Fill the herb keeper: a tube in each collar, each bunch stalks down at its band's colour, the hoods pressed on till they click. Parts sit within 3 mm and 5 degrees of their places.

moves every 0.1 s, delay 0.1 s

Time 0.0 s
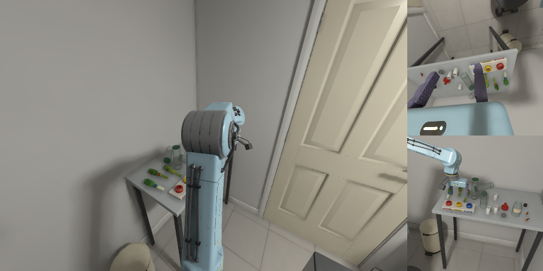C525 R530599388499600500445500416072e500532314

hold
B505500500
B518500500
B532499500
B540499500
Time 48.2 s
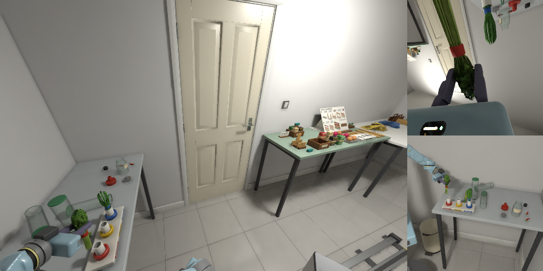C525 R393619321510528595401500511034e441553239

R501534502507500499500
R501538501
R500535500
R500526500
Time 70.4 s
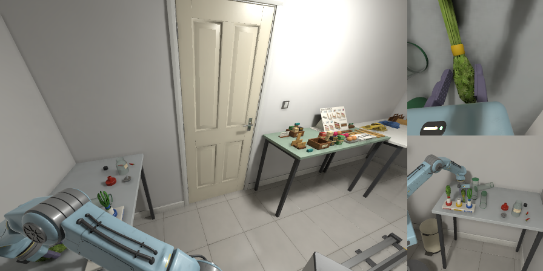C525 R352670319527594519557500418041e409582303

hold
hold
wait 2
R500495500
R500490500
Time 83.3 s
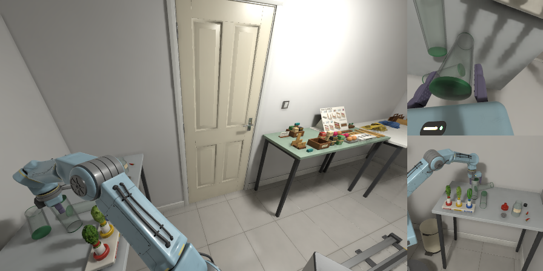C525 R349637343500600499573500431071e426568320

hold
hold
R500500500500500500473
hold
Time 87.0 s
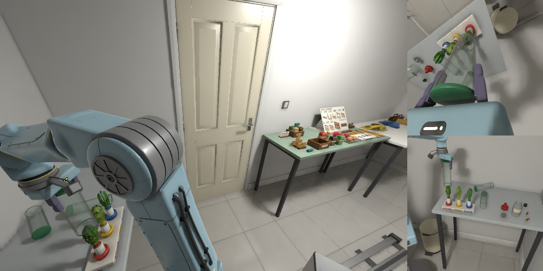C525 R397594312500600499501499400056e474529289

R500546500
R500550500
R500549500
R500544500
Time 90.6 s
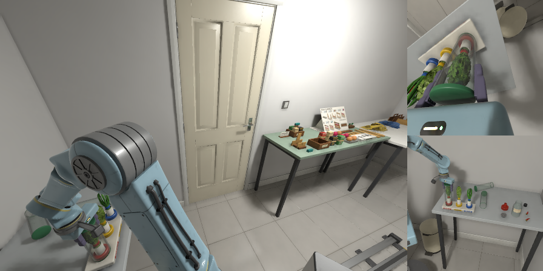C525 R398633312499600500501500400056e462534296

hold
hold
R500501500500500499510
R500501500500500499509
R500501500
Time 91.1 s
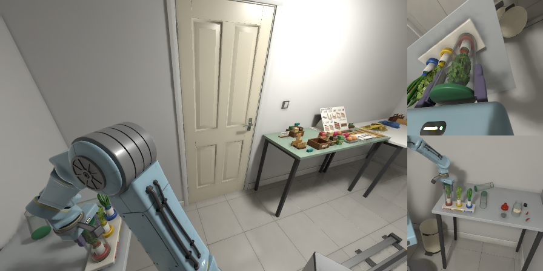C525 R397633312500600500501500400064e461534296

hold
hold
hold
hold
hold
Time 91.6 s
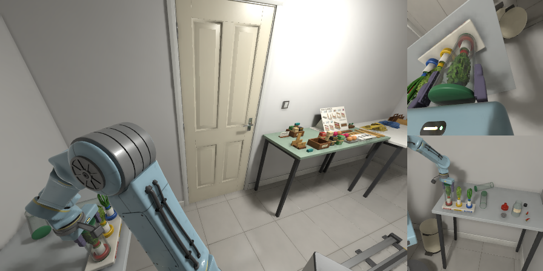C525 R397633312500600500501500400065e461534296

hold
hold
R501485499
R500468498
R497458499500501502500
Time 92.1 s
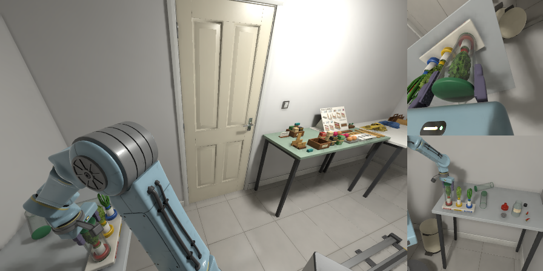C525 R397627311500600500501500400065e465533294

R492460503501504504500
R480475511502509509500
R466492518504515515500
R454506524504517520500
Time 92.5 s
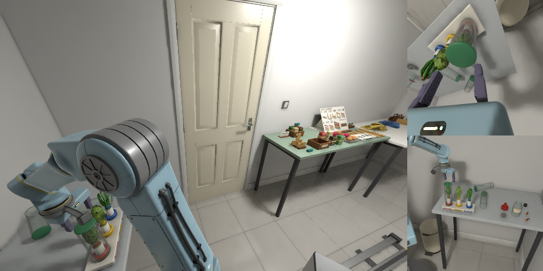C525 R389615316487599504487502401065e467532293

R446511525503517523500
R443513525503515523500
R440513525503514524500
R440513523502512524500
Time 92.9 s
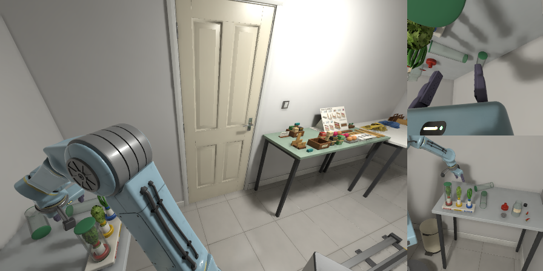C525 R365620327457589515464499407065e456537297

R441514521500511524500
R443518519499511523500
R444523516498511523500
R445528512496511522500
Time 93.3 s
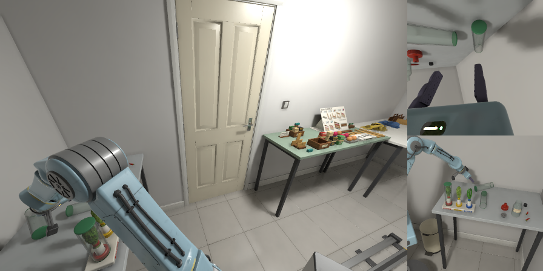C525 R340628336433571524452484414065e439547301

R449531509494511520500
R454535505494509518500
R459537501495507514500
R471532499496504509500
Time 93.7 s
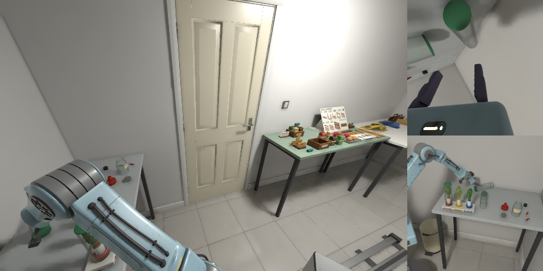C525 R320642339421554529447464423065e422564303

R482524497498502505500
R492514498
R497506498
hold
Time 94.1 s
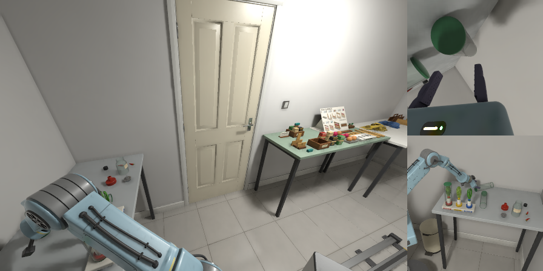C525 R315648338419551529447461425065e417571304

hold
hold
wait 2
R495510498500501501500
R491520496
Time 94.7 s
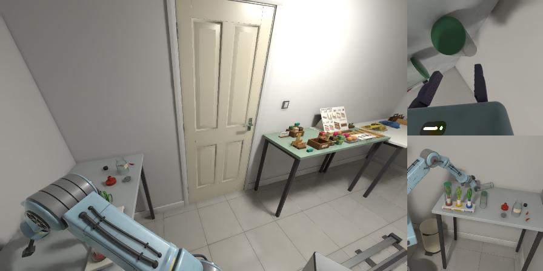C525 R314650338419551530447460425065e415572303

R487528494
R487528495
R490523497
R495516499
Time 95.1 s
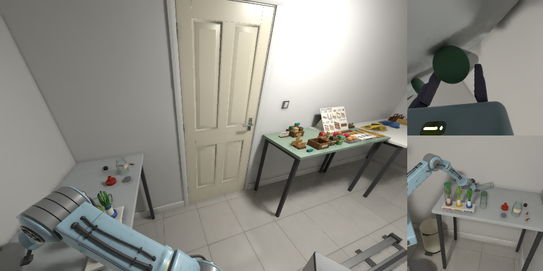C525 R309661336419551530447460425065e409582302

R499506500
hold
hold
hold
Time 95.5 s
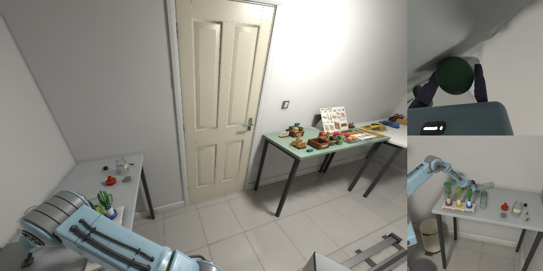C525 R309663336419551530447460425065e409583302

R500500500500500500479
hold
hold
hold
hold
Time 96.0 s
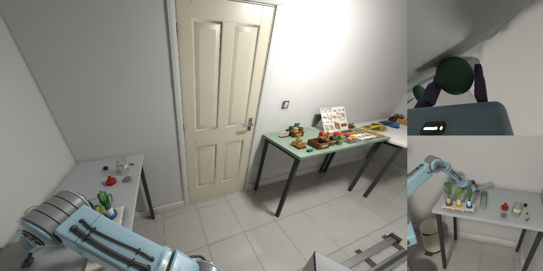C525 R309663336419551530447460425057e409583302

hold
hold
hold
R503486500498501500500
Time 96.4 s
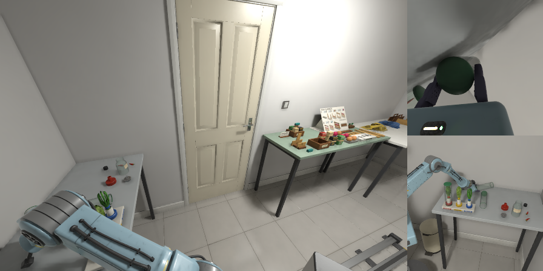C525 R309663336419551530447460425056e409583302

R507470500494502499500
R517457501486503499500
R527454501479505498500
R532449502475506497500
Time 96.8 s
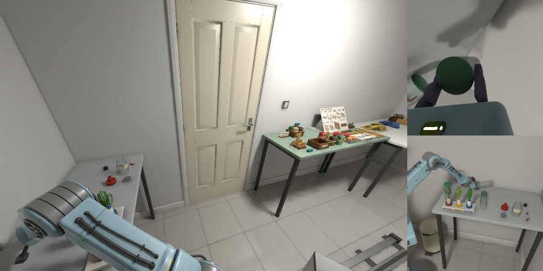C525 R314650336421556525444450434056e420569308

R533449499474506496500
R533449500474507495500
R533450499476508495500
R532449497477509494500
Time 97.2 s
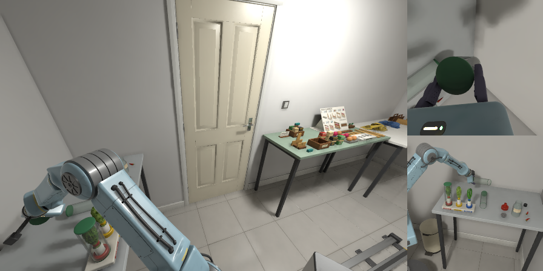C525 R328628336426567510435434463056e438553314

R532449497477509493500
R531448497478509493500
R531448498479510492500
R533450498479510491500
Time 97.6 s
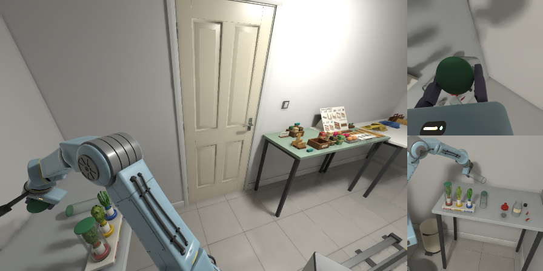C525 R340608334433574498427433492056e448545311

R534454499479510490500
R536460502478511489500
R538466505478512487500
R541475509478513485500
